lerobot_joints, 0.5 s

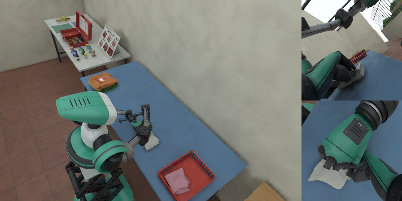R joints 81 -13 -96 43 73 -91 -31, 485 42 47, 1 -79 -61, -1 61 -79, 1, tips 17 36 125, 22 52 126, 8 52 126, -13 47 122, -28 49 109. L joints 25 43 -45 89 139 -59 -104, 397 42 48, -1 -76 -65, 1 65 -76, 0, tips 15 -37 124, 22 -53 126, 4 -51 127, -13 -48 122, -27 -49 109. Torso joints 261. Base. Camera -143 -736 1395, 44 56 -70, 82 -56 7
{"right_j1.pos": 80.6, "right_j2.pos": -13.4, "right_j3.pos": -95.6, "right_j4.pos": 43.2, "right_j5.pos": 72.9, "right_j6.pos": -90.8, "right_j7.pos": -31.4, "right_grip.pos": 1, "right_thumb_x.pos": 17.3, "right_thumb_y.pos": 36.0, "right_thumb_z.pos": 124.9, "right_index_x.pos": 21.6, "right_index_y.pos": 52.2, "right_index_z.pos": 126.2, "right_middle_x.pos": 8.5, "right_middle_y.pos": 52.0, "right_middle_z.pos": 125.8, "right_ring_x.pos": -13.0, "right_ring_y.pos": 46.8, "right_ring_z.pos": 121.9, "right_little_x.pos": -28.0, "right_little_y.pos": 49.3, "right_little_z.pos": 108.7, "left_j1.pos": 25.1, "left_j2.pos": 42.7, "left_j3.pos": -44.8, "left_j4.pos": 89.2, "left_j5.pos": 138.8, "left_j6.pos": -59.2, "left_j7.pos": -103.6, "left_grip.pos": 0, "left_thumb_x.pos": 14.9, "left_thumb_y.pos": -37.5, "left_thumb_z.pos": 123.9, "left_index_x.pos": 21.5, "left_index_y.pos": -52.7, "left_index_z.pos": 126.3, "left_middle_x.pos": 3.6, "left_middle_y.pos": -50.9, "left_middle_z.pos": 127.3, "left_ring_x.pos": -12.8, "left_ring_y.pos": -48.2, "left_ring_z.pos": 122.3, "left_little_x.pos": -27.3, "left_little_y.pos": -49.2, "left_little_z.pos": 109.2, "t1.pos": 261.0, "forward.pos": 0.0, "left.pos": 0.0, "turn_left.pos": 0.0}

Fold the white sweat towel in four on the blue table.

{"right_j1.pos": 79.5, "right_j2.pos": -17.2, "right_j3.pos": -95.9, "right_j4.pos": 37.2, "right_j5.pos": 72.4, "right_j6.pos": -89.7, "right_j7.pos": -33.3, "right_grip.pos": 0, "right_thumb_x.pos": 21.0, "right_thumb_y.pos": 78.0, "right_thumb_z.pos": 101.7, "right_index_x.pos": 18.5, "right_index_y.pos": 26.5, "right_index_z.pos": 113.0, "right_middle_x.pos": 5.0, "right_middle_y.pos": 39.7, "right_middle_z.pos": 119.2, "right_ring_x.pos": -13.0, "right_ring_y.pos": 46.8, "right_ring_z.pos": 121.9, "right_little_x.pos": -27.8, "right_little_y.pos": 49.2, "right_little_z.pos": 108.7, "left_j1.pos": 24.5, "left_j2.pos": 42.7, "left_j3.pos": -44.2, "left_j4.pos": 87.4, "left_j5.pos": 139.3, "left_j6.pos": -60.8, "left_j7.pos": -105.0, "left_grip.pos": 0, "left_thumb_x.pos": 20.1, "left_thumb_y.pos": -76.2, "left_thumb_z.pos": 102.8, "left_index_x.pos": 18.6, "left_index_y.pos": -28.6, "left_index_z.pos": 113.7, "left_middle_x.pos": 5.3, "left_middle_y.pos": -35.2, "left_middle_z.pos": 118.2, "left_ring_x.pos": -11.5, "left_ring_y.pos": -42.5, "left_ring_z.pos": 119.1, "left_little_x.pos": -27.4, "left_little_y.pos": -49.6, "left_little_z.pos": 109.2, "t1.pos": 261.0, "forward.pos": 0.0, "left.pos": 0.1, "turn_left.pos": 0.0}
